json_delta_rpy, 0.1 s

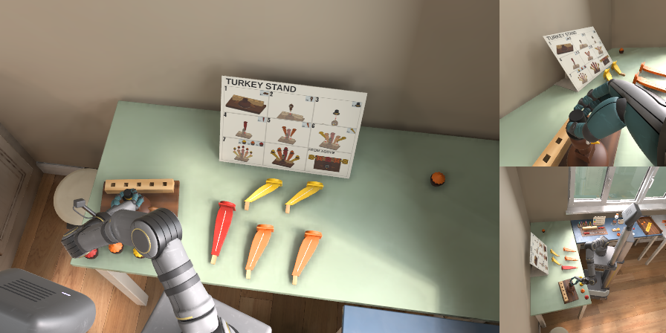R 332 421 161, 68 44 -59, 55 -83 1, 18, tips 13 23 104, 19 53 105, 4 55 105. Base. Camera -3 -155 1474, 38 21 -90, 43 -90 -2

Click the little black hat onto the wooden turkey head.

{"arm": {"position": {"x": -0.1, "y": 0.0, "z": -1.5}, "grip": 0.04}}
